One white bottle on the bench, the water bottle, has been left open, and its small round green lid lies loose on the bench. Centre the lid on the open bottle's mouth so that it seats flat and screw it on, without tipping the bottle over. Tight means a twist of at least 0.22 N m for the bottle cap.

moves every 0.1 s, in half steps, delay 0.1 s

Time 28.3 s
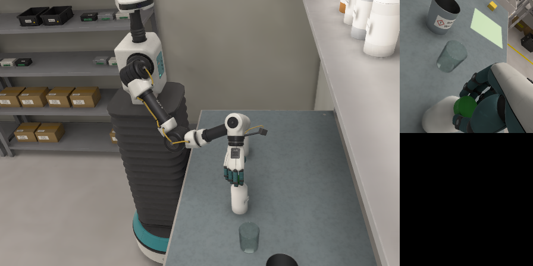C536 R523740499505600500479501402028t516524624i521566625m503568625r488561622l473563609e460727555

R499504504t500522494i499489497m501490497
R499496504t500509498i500496499m501496499
R499490504t500499500i500501500m500501500r500501500l500501500
R499488504t500497500i500503500m500503500r500503500l500503500
R496488505t500496500i500504500m500504500r500506500l500506500
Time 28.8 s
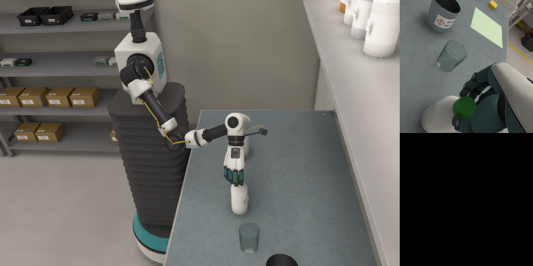C536 R522739499504600501479502402032t516522624i521567626m503570625r488561622l473563609e461727555

R495488506500496500500t500491500i500512500m500510500r500517500l500513500
R495494506500474500500t499494500i500510500m500507500l500513500
R496496505500448500500i500506500l500511500
R496498502499422502500
R498496503499402502500
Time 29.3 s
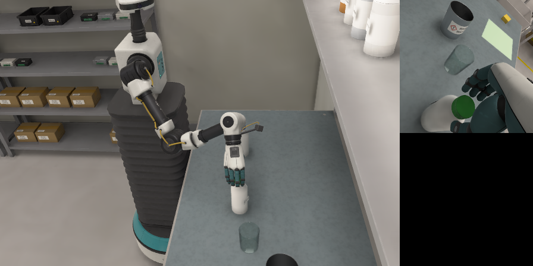C536 R522738500503600502503502400049t515515624i521579626m503579625r488579622l473580610e457728553

R498496506499392502500t500501500
R498494506500388500500
R498496506500388500500
R497496508500390500500
R497496508500394500500
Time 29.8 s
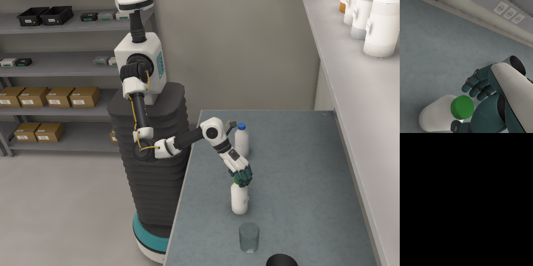C536 R522739501499600502582502443048t515515624i521579626m503579625r488579622l473581610e431721533

R496494505501400498500
R499494502501406498500
R500496500500408497500
R500496500500406497500
R497496500500406497500
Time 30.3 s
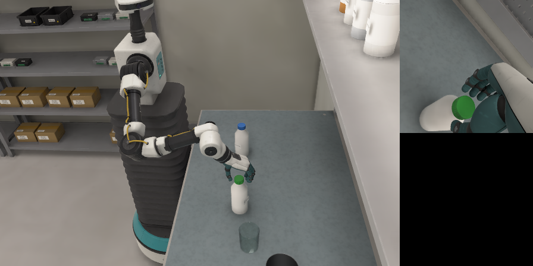C536 R521738501498600500597502523048t515515624i521579626m503579625r488579622l473581610e424705521

R497496500500404497500
R497496500498410499500
R498496503498420499500
R498496503500450500500
hold
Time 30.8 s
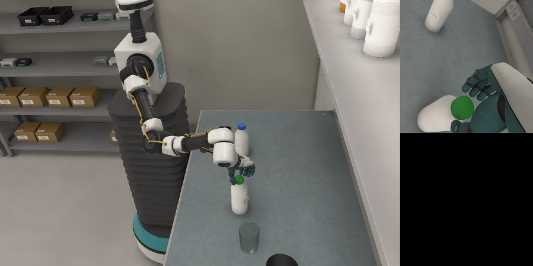C536 R521738501501600499556500583048t515515624i521579626m503579625r488579622l473581610e445706525

hold
hold
hold
R498496503498498499500t500505500i500494500m501495500r500495500l500497499
R500498503500494500500
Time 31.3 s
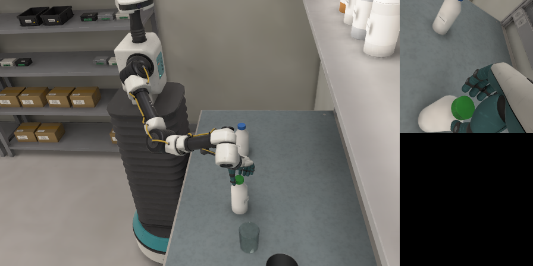C536 R520738501500600499553501585048t515516624i521578626m504579625r488579622l473581610e449705526

R499498502500490500500i500494500m500495500r500495500l500496500
R498498503500492500500t500504500i500494500m500495500r500495500l500494500
R496496502i500494500m500495500r500495500
Rt500504500i500494500m500495500r500495500l500495500
R496498502t499500500i500498500m500499500r500493500l500493500
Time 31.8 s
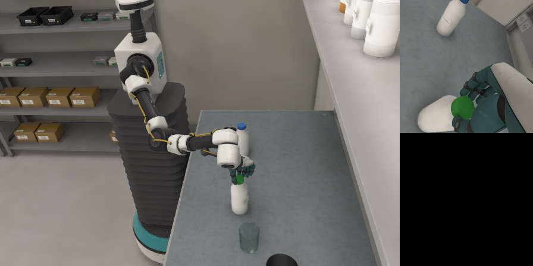C536 R520739501500600499549500587034t515521624i521569626m504570625r488570622l473573609e451705527

R498504503t501516497i499492498m500497499
R498510503500502500500t503531490i499484495m500493497
R498514503500518500500t505540483i499478492m500489496
R498516503499538502500
R498518503499560502500t505538484i499476491m501486496r500498500l500498500
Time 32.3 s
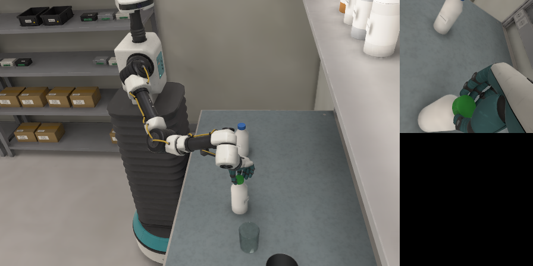C536 R520739501501600499555500583029t515525624i521568626m503570625r488564622l473566609e449705526

R499520504500572500500i499475491
R499520504502580501500t505538483m501487496
R499522504502580501500
R502524504503584502500
R501524506502582501500
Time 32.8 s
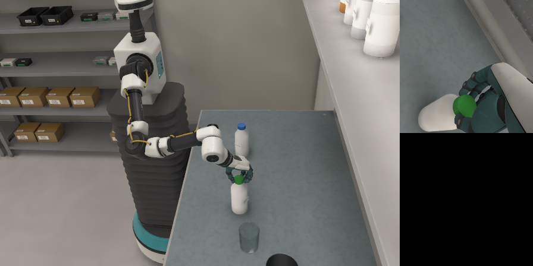C536 R520740501500600498593500536028t513526623i523568625m504571625r488562622l473564609e429706521

R502524504503582502500
R504524505503582502500
R504526505503584502500
R503526502502584501500
R503526502503582502500
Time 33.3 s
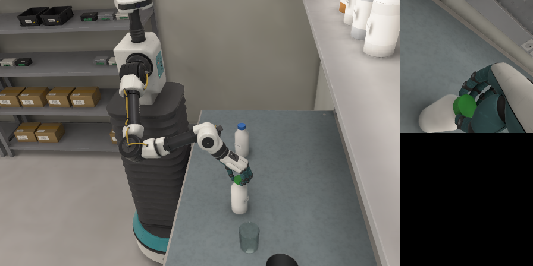C536 R521740501501600500594499466028t513526623i523567625m504571625r488562622l473564609e422711524

R504526501503582502500
R504528501503584502500
R503528500503584502500
R501528498503576502500
R500528497505564504500
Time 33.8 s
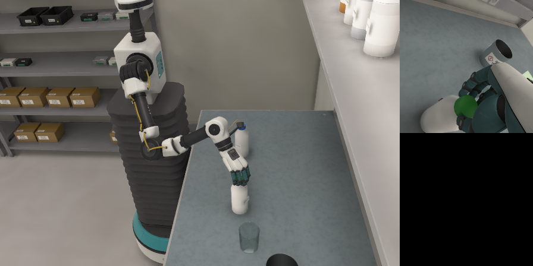C536 R522740501503600500551498414028t509526623i524565625m504571625r488562622l473564609e438728541

R496528499505540504500t510538484i497479492
Rr500495498
hold
R495528504
hold
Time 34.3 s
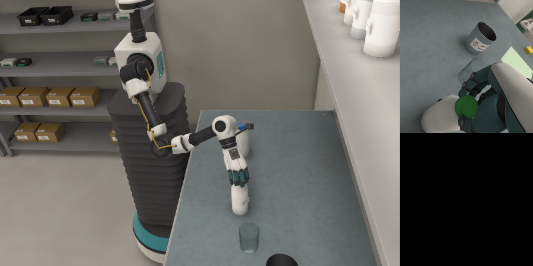C536 R523740500504600500530499405027t508526623i524565625m505572625r487561621l473564609e447730548

R498528506502508504500
R502530504503520502500
R505530504505530504500
R505530504505536504500
R505530504505540504500
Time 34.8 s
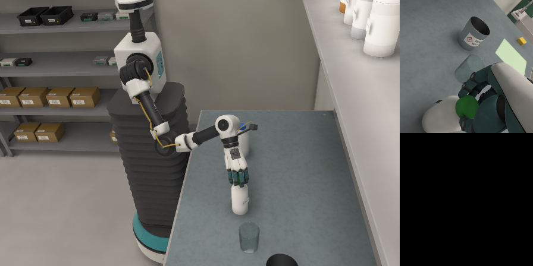C536 R524740500503600499517499401026t505526622i524564624m505572625r487562621l473564609e451730551

R505530504503540502500
R505530504503538502500
R505530504503534502500
R505530504503526502500
R502530504
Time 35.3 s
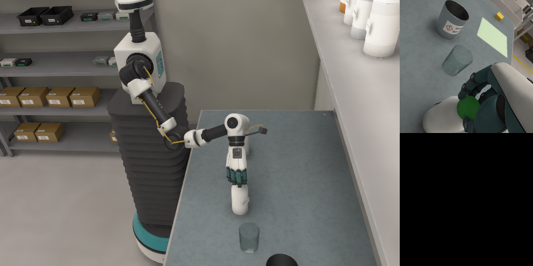C536 R524740499503600498487498401024t499527621i523561624m505572625r487564622l473564609e460728556

hold
R501530506
hold
R501526506t515528493i498488496m499489498r501495499
R501514506504500501500t505510499i499496499m500496500r500498500
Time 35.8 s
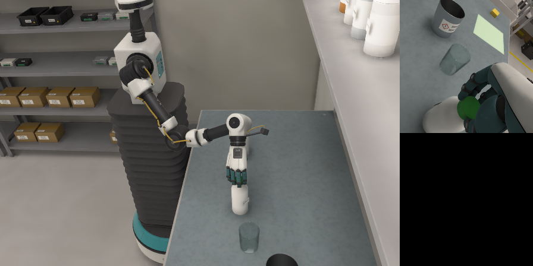C536 R524741499502600498484498401024t498527621i523560623m505571624r487565622l473564609e462727556

R502498507504496501500t500499500i500501500m500501500r500501500l500501500
R502492507504494501500t501497500i500503500m500503500r500503500l500504500
R501488506503494500500t501496500i500505500m500505500r500505500l500506500
R498484506t510483501i501520501m499516500r500518499l499520500
R498482506t513477502i499529501m499523500r501527499l499522500
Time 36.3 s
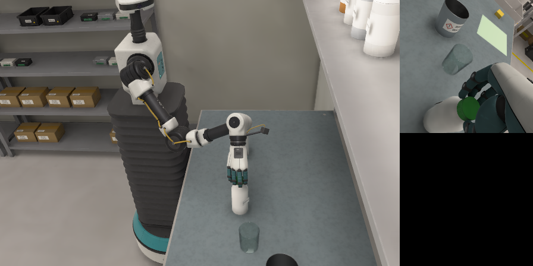C536 R525739500501600500488500401034t498522621i523565624m506576625r486570622l472570609e462727556

R498478503498500499500t512483502i498522500m499514500r501520499l501517499
R499470502t508492502i498510500m499503500
R496464502491500491500t505499501i499502500r500501500l501504499
R494462505485500484500
R489460512478500476500i499500500
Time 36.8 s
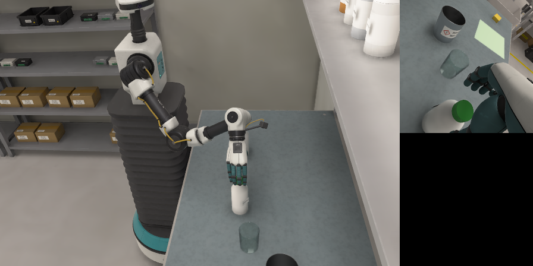C536 R525733500505600497488497401075t514501624i522591625m504592625r487593621l473592608e463726555

R484454515476500472500
R480454520474500468500
R476456522472500467500
R474462526472500470500
R470466528474500471500
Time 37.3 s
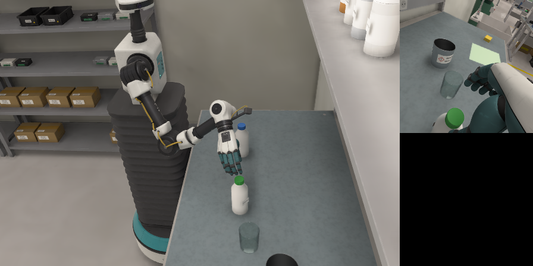C536 R521723503530592475485478403075t514502624i521592625m504592625r487592621l473592608e452733557

R474472526477500473500
R479480522483500480500
R488488513491500489500
hold
hold
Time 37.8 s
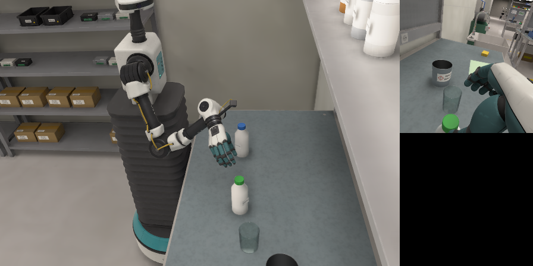C536 R517717507544581462481467408075t514502624i521592625m504592625r487592621l473592608e441739561

hold
hold
hold
R500498503
hold
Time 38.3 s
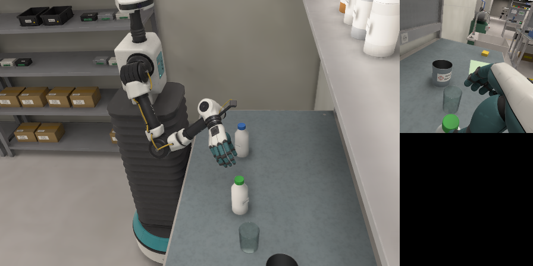C536 R517718507544581462481467407075t514502624i521592625m504592625r487592621l473592608e441739561

hold
hold
R500496503
hold
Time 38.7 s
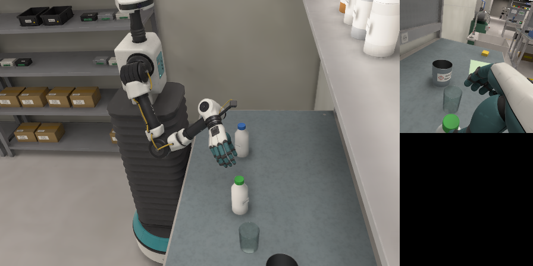C536 R517718507544581462481467407075t514502624i521592625m504592625r487592621l473592608e441739561

hold
R500498503
done
